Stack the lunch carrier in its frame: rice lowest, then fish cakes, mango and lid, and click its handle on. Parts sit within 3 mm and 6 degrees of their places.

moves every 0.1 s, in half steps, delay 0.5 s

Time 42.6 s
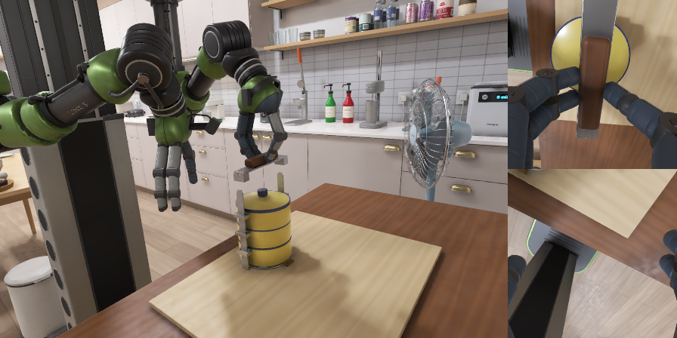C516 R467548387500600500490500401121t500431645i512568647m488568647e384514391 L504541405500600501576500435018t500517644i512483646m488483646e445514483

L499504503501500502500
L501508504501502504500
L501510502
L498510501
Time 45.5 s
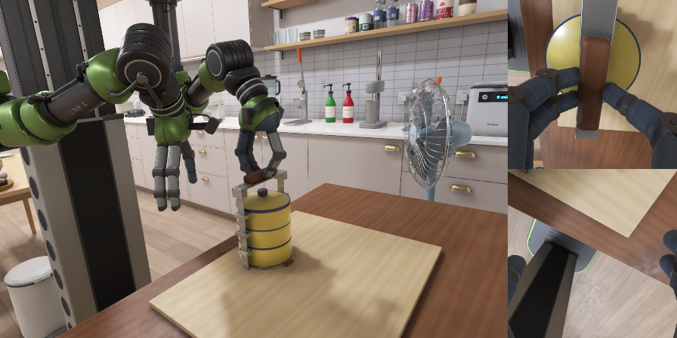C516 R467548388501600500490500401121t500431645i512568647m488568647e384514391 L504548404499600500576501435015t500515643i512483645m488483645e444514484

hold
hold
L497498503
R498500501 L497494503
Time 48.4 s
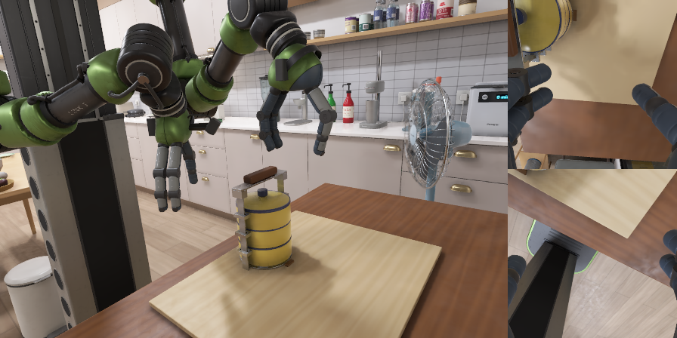C516 R467548387500600500490500401121t500431645i512568647m488568647e384514391 L519528378498600500576502435071t500545645i512457646m488457647e464510454

hold
L501500502
hold
hold
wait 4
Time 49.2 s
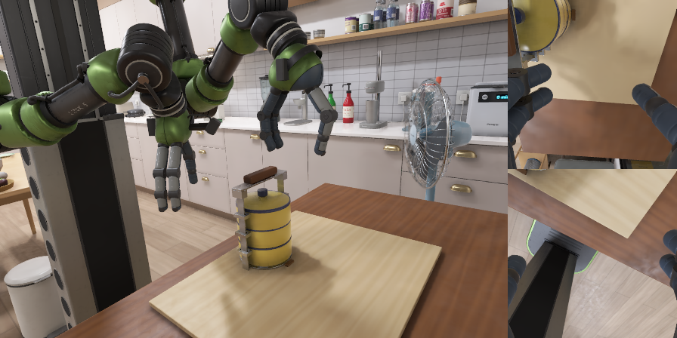C516 R467548387500600500490500401121t500431645i512568647m488568647e384514391 L519528378498600500576501435071t500545645i512457646m488457647e464510454

hold
hold
hold
hold
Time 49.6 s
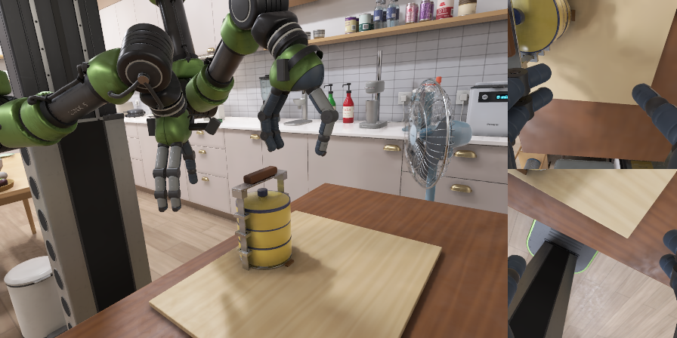C516 R467548387500600500490500401121t500431645i512568647m488568647e384514391 L519528378498600500576501435071t500545645i512457646m488457647e464510454

hold
hold
hold
hold
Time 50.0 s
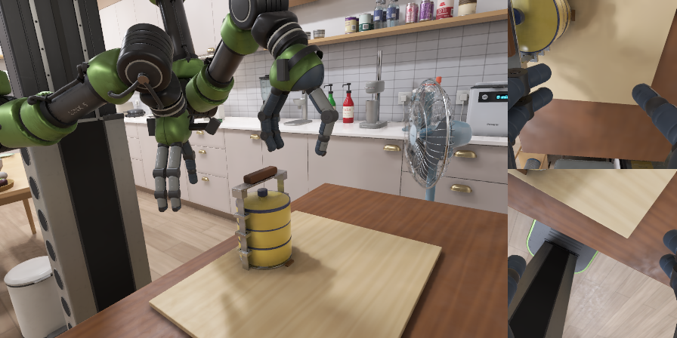C516 R467548387500600500490500401121t500431645i512568647m488568647e384514391 L519528378498600500576501435071t500545645i512457646m488457647e464510454

done
